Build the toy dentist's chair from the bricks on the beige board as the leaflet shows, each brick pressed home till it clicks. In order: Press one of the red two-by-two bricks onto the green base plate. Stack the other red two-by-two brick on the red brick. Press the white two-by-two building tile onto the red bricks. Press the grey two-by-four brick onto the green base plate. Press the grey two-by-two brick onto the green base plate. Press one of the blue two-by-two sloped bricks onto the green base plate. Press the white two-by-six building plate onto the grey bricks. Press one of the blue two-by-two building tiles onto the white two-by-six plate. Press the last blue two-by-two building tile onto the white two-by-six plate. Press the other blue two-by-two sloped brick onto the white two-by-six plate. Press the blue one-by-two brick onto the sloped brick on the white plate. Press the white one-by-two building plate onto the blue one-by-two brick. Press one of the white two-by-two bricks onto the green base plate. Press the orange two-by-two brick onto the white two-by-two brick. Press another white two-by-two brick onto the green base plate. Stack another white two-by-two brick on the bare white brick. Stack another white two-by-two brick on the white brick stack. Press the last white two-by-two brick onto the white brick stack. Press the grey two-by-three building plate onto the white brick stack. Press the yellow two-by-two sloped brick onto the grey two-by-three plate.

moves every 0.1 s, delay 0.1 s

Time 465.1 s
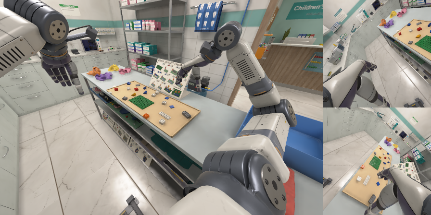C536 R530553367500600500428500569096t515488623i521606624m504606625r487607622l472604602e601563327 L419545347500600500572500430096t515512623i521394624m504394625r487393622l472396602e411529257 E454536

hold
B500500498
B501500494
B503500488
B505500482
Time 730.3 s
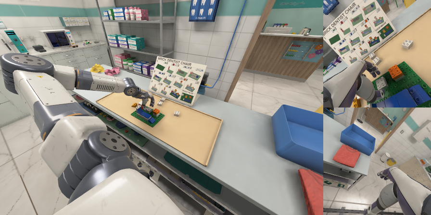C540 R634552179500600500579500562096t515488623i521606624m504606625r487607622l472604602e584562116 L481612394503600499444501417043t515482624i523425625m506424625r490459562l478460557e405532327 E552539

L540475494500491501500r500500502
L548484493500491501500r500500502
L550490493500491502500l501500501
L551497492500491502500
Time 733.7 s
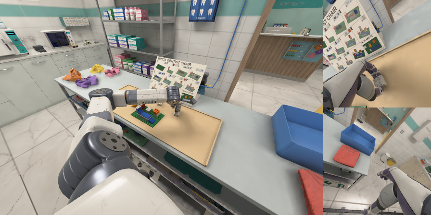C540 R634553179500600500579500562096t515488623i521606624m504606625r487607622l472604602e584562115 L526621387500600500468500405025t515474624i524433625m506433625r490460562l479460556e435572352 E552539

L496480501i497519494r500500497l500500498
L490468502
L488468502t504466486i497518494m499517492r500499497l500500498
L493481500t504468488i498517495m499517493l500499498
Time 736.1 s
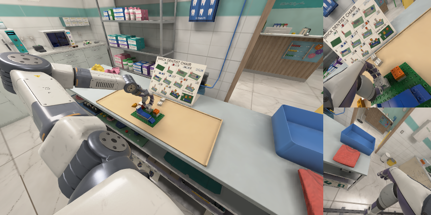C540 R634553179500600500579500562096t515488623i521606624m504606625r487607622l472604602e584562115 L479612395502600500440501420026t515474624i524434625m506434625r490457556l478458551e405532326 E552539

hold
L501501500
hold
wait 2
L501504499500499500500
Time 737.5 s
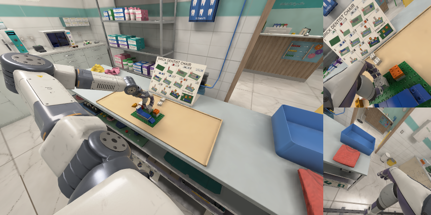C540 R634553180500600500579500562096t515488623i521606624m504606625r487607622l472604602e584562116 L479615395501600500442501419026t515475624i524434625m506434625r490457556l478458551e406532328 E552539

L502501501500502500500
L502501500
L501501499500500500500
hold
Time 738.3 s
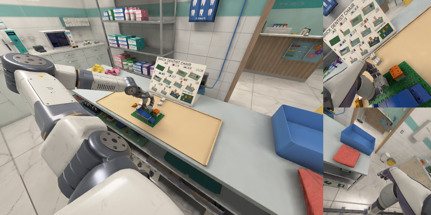C539 R634553180500600500579500562096t515488623i521606624m504606625r487607622l472604602e584562116 L479616395501600501441502419025t514474624i524434625m506434625r490457556l478458551e406533329 E552539

hold
hold
L499507499t503475492i498513496m499512495
L499503499t501491498i499504499m500504499
L499502499t500501500i500499500m500499500
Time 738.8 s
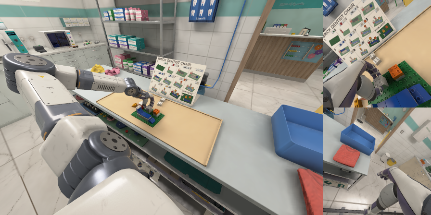C540 R634553180500600500579500562096t515488623i521606624m504606625r487607622l472604602e584562116 L479616395501600500441501419026t514474624i524433625m506433625r490457556l478458551e406532328 E552539

L499501500t500503500i500497500m500497500
Lt500505500i500496500m500496500
L500500500t501508500i500493500m500493500r500502504l500501504
L500495500t501505501l500501503
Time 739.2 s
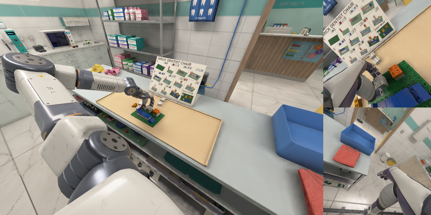C540 R634553179500600500579500562096t515488623i521606624m504606625r487607622l472604602e584562115 L479616394501600500441500419037t514480624i524428626m506428625r490457557l478459552e406532328 E552539

L500489500500498500500i500497500m500497500r500502507l501502506
L502484502500489500500r500501504l500500503
L504482504500479500500i500499500m500499500r500500504l500500503
L508481510500473500500r500500502l500500502
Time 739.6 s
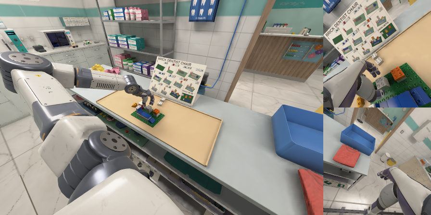C540 R634553180500600500579500562096t515488623i521606624m504606625r487607622l472604602e584562116 L480611395501600500453500412043t515482625i524424626m506424625r490459563l478460557e406532327 E552539

L511483515500472500500r500500502
L514487520500471500500r500500502
L515492521500471501500r500501502
L516495522500471501500l501501501
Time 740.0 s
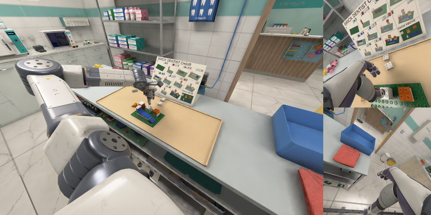C540 R634553179500600500579500562096t515488623i521606624m504606625r487607622l472604602e584562116 L484605402501600500490500400044t515482625i524424626m506424625r490460566l478460559e410540335 E552539

L517497522500472501500
L517499523500472500500
L517501523500472500500
L516503522500472501500
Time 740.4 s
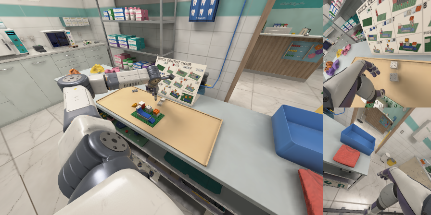C540 R634553179500600500579500562096t515488623i521606624m504606625r487607622l472604602e584562115 L491604411501600500529500404044t515482625i524424626m506424625r490460567l479461560e423559347 E552539

L517504522500471501500
L517505521500472501500
L517505521500472501500
L517506521500472501500
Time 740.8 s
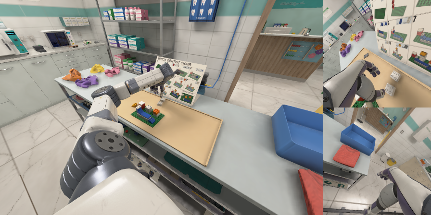C540 R634553179500600500579500562096t515488623i521606624m504606625r487607622l472604602e584562115 L498606420501600500568500426044t515482625i524424626m506424625r490460567l479461560e444574355 E552539

L516507521500472501500
L513508517500472501500e552503508
L510508512500474501500e543496505
L505505506501483501500e526495503
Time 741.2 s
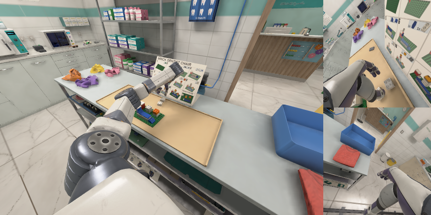C540 R634553179500600500579500562096t515488623i521606624m504606625r487607622l472604602e584562115 L503609426500600499590500456044t515482625i524424626m506424625r490460567l479461560e465576358 E552539

hold
hold
hold
L500500501
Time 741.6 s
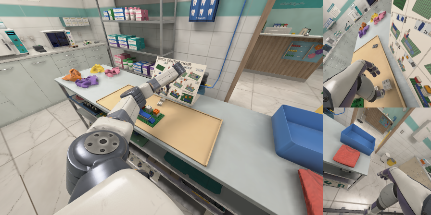C540 R634553179500600500579500562096t515488623i521606624m504606625r487607622l472604602e584562115 L503609426500600500591500458044t515482625i524424626m506424625r490460567l479461560e467575359 E552539

L501504501500502500500
L501510501500506500500
L500516501500509500500
L500517502500511499500
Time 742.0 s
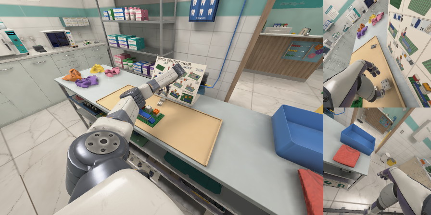C540 R634553179500600500579500562096t515488623i521606624m504606625r487607622l472604602e584562116 L503612427499600500588501452044t515482625i524424626m506424625r490460567l479461560e465577358 E552539

L500519501499509499500
L500520500
L500519500500501500500
L501514500
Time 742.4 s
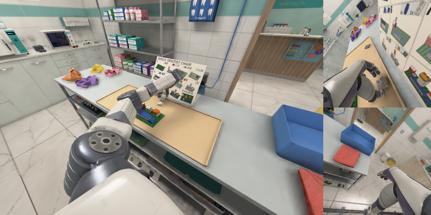C540 R634553179500600500579500562096t515488623i521606624m504606625r487607622l472604602e584562115 L503620427500600500583500445044t515482625i524424626m506424625r490460567l479461560e463580357 E552539

L500508500
hold
hold
hold
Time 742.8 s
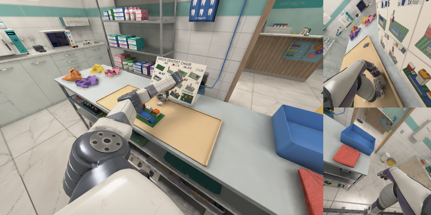C540 R634553179500600500579500562096t515488623i521606624m504606625r487607622l472604602e584562115 L503622427500600500584500445044t515482625i524424626m506424625r490460567l479461560e463580357 E552539

Lt500487500i500513500m500512500
hold
Lt500492500i500509500
Lt501489497i499505498m500504498r500499498l500500499
Lt502474491i498510496m499509495r500500497l500500498
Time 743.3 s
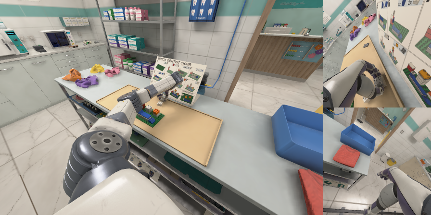C540 R634553179500600500579500562096t515488623i521606624m504606625r487607622l472604602e584562115 L503622427500600500584500445028t515476626i524433626m506432626r490460567l479461560e463580357 E552539

Lt504465486i497515494m499514493l501500497
L500497500t504466485i497517494m499516493r500500497
L500491500t504466485i498519494m500517493r500500497l501499497
L498480497r500500497
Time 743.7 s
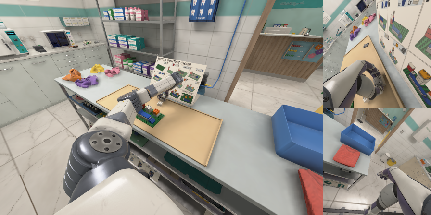C540 R634553179500600500579500562096t515488623i521606624m504606625r487607622l472604602e584562115 L503621427500600500584500445025t515472624i523431625m506432625r491460563l480461557e463580357 E552539

L494468492r499500497l500500498
L493469491r499500497l500500498
L495482494
L499495498t504467486r500499498l500499498
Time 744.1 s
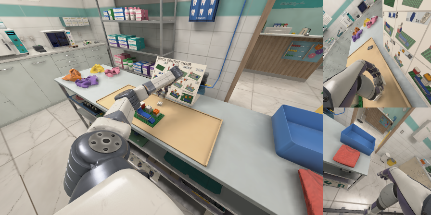C540 R634553180500600500579500562096t515488623i521606624m504606625r487607622l472604602e584562116 L501610425500600500584500445025t515472624i524432625m507432625r490460559l479460553e459577358 E552539

hold
hold
L498496496500511500500t503468486i497518494r500499499l500499499e483494499
L494491492500522500500
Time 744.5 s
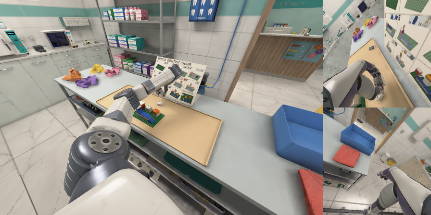C540 R634553179500600500579500562096t515488623i521606624m504606625r487607622l472604602e584562115 L501610424500600500583500445025t515472624i524432625m507432625r490459558l479460552e458576357 E552539

L488489486500529500500
L486492481500529500500t504468487r500499499l500499499
L484494479500529500500
L484496478500529500500t504467486i498519494r499499499
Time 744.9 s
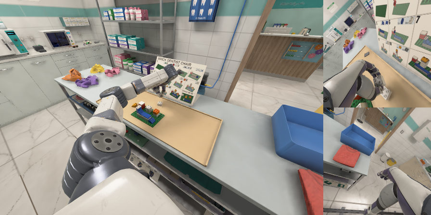C540 R634553179500600500579500562096t515488623i521606624m504606625r487607622l472604602e584562115 L497607419500600501556501417025t515472624i524432625m507432625r490458557l478458551e438570354 E552539

L484497478500529499500
L484498477500529499500
L483498477499528499500
L483499477499529499500
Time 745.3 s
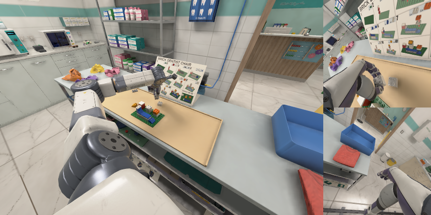C540 R634553179500600500579500562096t515488623i521606624m504606625r487607622l472604602e584562115 L489606409500600501515501401025t515472624i525432625m507432625r489458556l478458551e419553344 E552539

L483500477499529499500e468452467
L483501477500529499500
L483501478500529499500
L484503479499529499500
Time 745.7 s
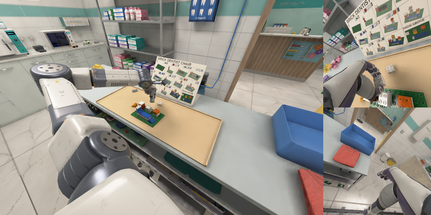C540 R634553179500600500579500562096t515488623i521606624m504606625r487607622l472604602e584562116 L484606400500600501480501402025t515472624i525432625m507432625r489458556l478458551e408536332 E552539

L487505483499529499500
L490505488500527499500
L494503495500517499500
L498501499500507499500
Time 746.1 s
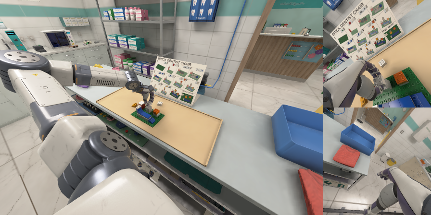C540 R634553179500600500579500562096t515488623i521606624m504606625r487607622l472604602e584562116 L479607394501600500444501417025t515472624i525432625m507432625r489458556l478458551e405529325 E552539

hold
Lt504468487i497518494r500499500
hold
L500503500
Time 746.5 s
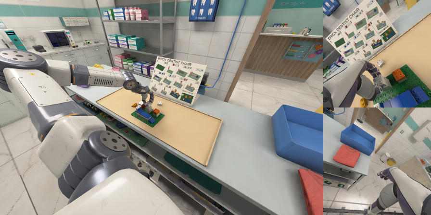C540 R634553179500600500579500562096t515488623i521606624m504606625r487607622l472604602e584562115 L479607394502600500443501418025t515472624i525432625m507432625r490457556l478458551e405529325 E552539

L501507500501501500500
L501508500502500501500
L501506501
L500503502
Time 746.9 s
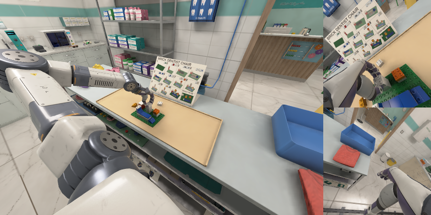C540 R634553179500600500579500562096t515488623i521606624m504606625r487607622l472604602e584562115 L479610394501600502443502418025t515472624i524432625m507432625r490457556l478458551e405530326 E552539

L499501501500503500500
L498501500500502500500
L498501500500498500500
L499501499
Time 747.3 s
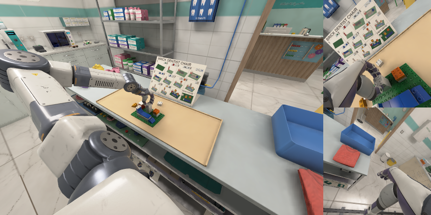C540 R634553180500600500579500562096t515488623i521606624m504606625r487607622l472604602e584562116 L479610394501600502441502419025t515472624i524432625m507432625r490457556l478458551e405530326 E552539

L500501498500500500500
L501501499500503500500
L502501500500501500500
hold
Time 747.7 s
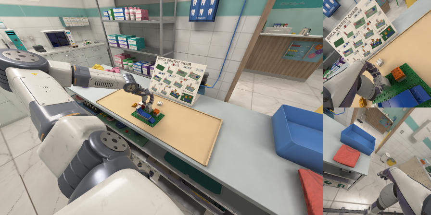C540 R634553179500600500579500562096t515488623i521606624m504606625r487607622l472604602e584562115 L479610394501600502441502419025t515472624i524432625m507432625r490457556l478458551e405530326 E552539

L501501500t505467487
L500505500
L499511500
L499514499
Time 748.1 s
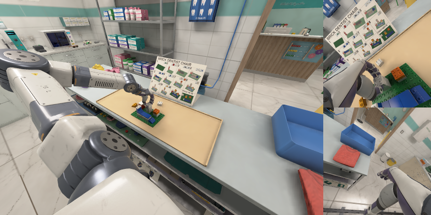C540 R634553180500600500579500562096t515488623i521606624m504606625r487607622l472604602e584562116 L479611394501600502442502419025t516472624i524432625m507432625r490457556l478458551e406530326 E552539

hold
Lt505466486
hold
Lt504465485
Lt503473490i498514496m499513495
L499507500t501491498i499505499m500505499
L499503500t500501500i500499500m500499500
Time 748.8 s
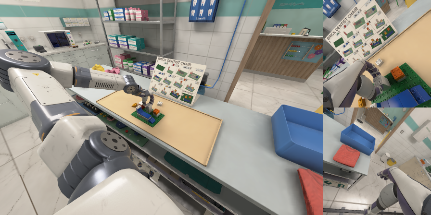C539 R634553180500600500579500562096t515488623i521606624m504606625r487607622l472604602e584562116 L479611395501600503442503419026t515472624i524432625m507432625r490457556l478458551e405530327 E552539

L499502500t500503500i500497500m500497500
L499501500t500505500i500495500m500496500
Lt500509500i500493500m500493500r500502503l500502503
L500498500t500507500i500496500m500495500r500503504l500501503
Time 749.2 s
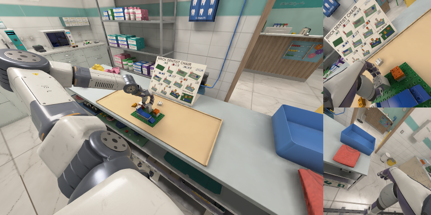C540 R634553179500600500579500562096t515488623i521606624m504606625r487607622l472604602e584562115 L479611394501600502442502419034t515477624i524427625m507427625r490457556l478458551e405530326 E552539

L500494500t500504500m499499500r500502506l501502506
L501488501500499500500i499501500l501501503
L504476504499495500500l501502503
L510467510499491500500i500499500m500499500r500500502l501501503
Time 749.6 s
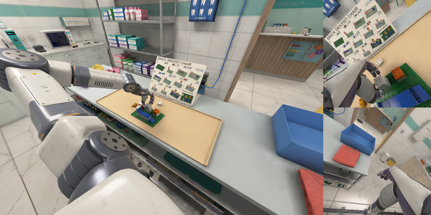C540 R634553179500600500579500562096t515488623i521606624m504606625r487607622l472604602e584562115 L479608394501600501443502418043t515482624i524425625m506425625r490460562l478460556e405529325 E552539

L521473522499488500500i500499500r500500502
L531489533500487501500r500500502
L537508538499487501500r500500502l500500501
L535519538499488501500
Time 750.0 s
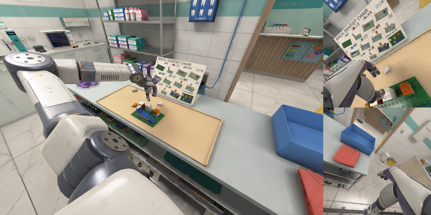C540 R634553180500600500579500562096t515488623i521606624m504606625r487607622l472604602e584562116 L488600404500600501457501410044t515482624i524424625m506424625r490460565l479461559e412539337 E552539

L527524529500492500500
L519522519
L510513509
hold
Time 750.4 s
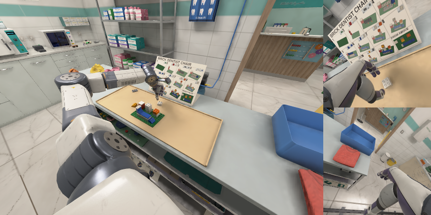C540 R634553179500600500579500562096t515488623i521606624m504606625r487607622l472604602e584562115 L498608414500600499466500406044t515482624i524424625m506424625r490460566l479461559e420555345 E552539

L500500501
hold
hold
hold
L499514500
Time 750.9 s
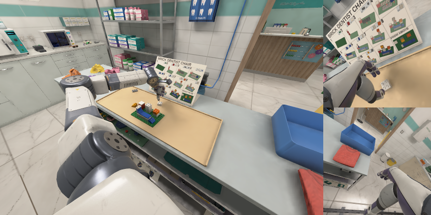C540 R634553179500600500579500562096t515488623i521606624m504606625r487607622l472604602e584562115 L498609414500600500465500406044t515482624i524424625m506424625r490460566l479461559e420555345 E552539

L498526501
L499531500
L500525501
L500518500
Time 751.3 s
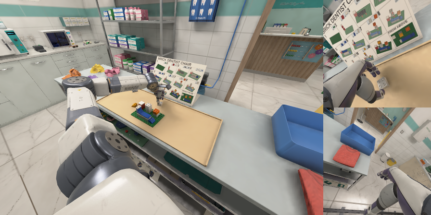C540 R634553179500600500579500562096t515488623i521606624m504606625r487607622l472604602e584562115 L498619414500600500465500406044t515482624i524424625m506424625r490460566l479461559e421557346 E552539

L500511500
hold
hold
L500500500
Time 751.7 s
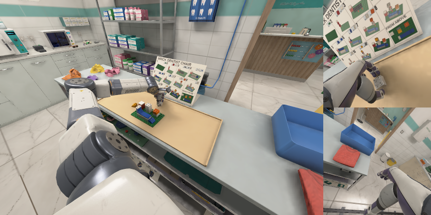C540 R634553179500600500579500562096t515488623i521606624m504606625r487607622l472604602e584562115 L498622415500600500465500406044t515482624i524424625m506424625r490460566l479461559e421558346 E552539

Lt500489500i500512500m500511500
hold
Lt500489500i500511500m500512500
Lt500501500i500501500m501500500
Lt502487497i499507498m500505498r500500499l500499499
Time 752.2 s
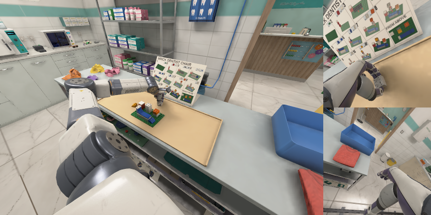C540 R634553179500600500579500562096t515488623i521606624m504606625r487607622l472604602e584562116 L498621415500600500465500406028t515476625i524433626m506433626r490460566l479461559e421558346 E552539

Lt503472490i498513495m499512494r500500497l501500498
Lt504463485i497518493m499517492l501500497
Lr500500497l501499497
L500497500t504464485i498520493m499518492r500500497l501499497
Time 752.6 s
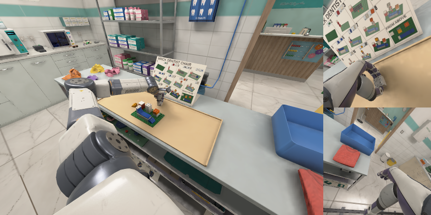C540 R634553179500600500579500562096t515488623i521606624m504606625r487607622l472604602e584562115 L498622415500600500465500406025t515474624i523433625m507433625r490460563l479461557e421558346 E552539

L500491500r500500497
L497480497r500500497l500500498
L493468492
L492469491t504466486i497518494m499517493r500499497l500500498
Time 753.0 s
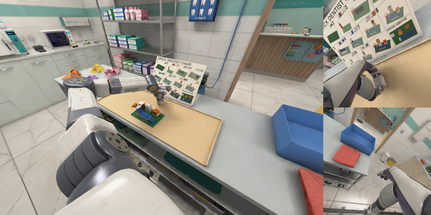C540 R634553179500600500579500562096t515488623i521606624m504606625r487607622l472604602e584562115 L497615413500600500465500406025t515474624i525434625m506433625r490460559l479460554e419554344 E552539

L495481495
Lt504467487r500499498l500499498
Lt504468488m499516494r500499499
Li497517495r500499499l500499499
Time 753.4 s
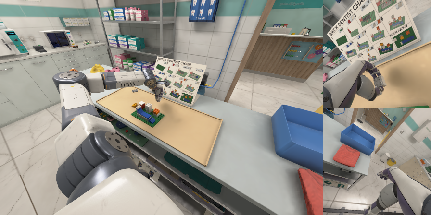C540 R634553179500600500579500562096t515488623i521606624m504606625r487607622l472604602e584562116 L495610412500600500465500406025t515474624i525434625m506433625r490459557l479460552e418551343 E552539

L500498499t504469488r500499499l500499499
L498488497500504500500r499499499
L495479494500509500500
L486475485500511500500t504470489m500515494
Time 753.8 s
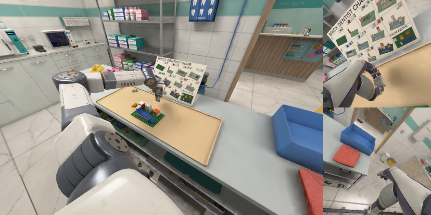C540 R634553179500600500579500562096t515488623i521606624m504606625r487607622l472604602e584562115 L495607411500600500462500407026t515474624i524434626m506433625r490458556l478458551e416548342 E552539

L477478475500512499500t504471489r500499500
L470486468500512499500i497516494e477455465
L468496466499511499500t504471490i497516495
L474505472499507500500m499514495
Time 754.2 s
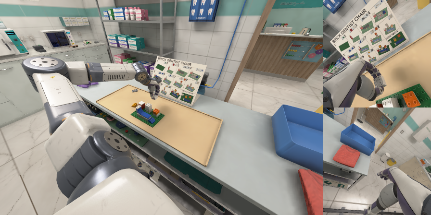C540 R634553180500600500579500562096t515488623i521606624m504606625r487607622l472604602e584562116 L486600402500600501448501415026t515474624i523434625m507433625r490457556l478458551e408531330 E552539

L481509480
L490507489
hold
hold
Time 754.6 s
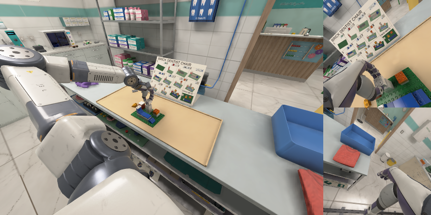C540 R634553179500600500579500562096t515488623i521606624m504606625r487607622l472604602e584562115 L479603394500600500444500417026t516474624i523434626m507433625r490457556l478458551e405527324 E552539

hold
L501505500500502500500
L501508500501503500500
L500507500
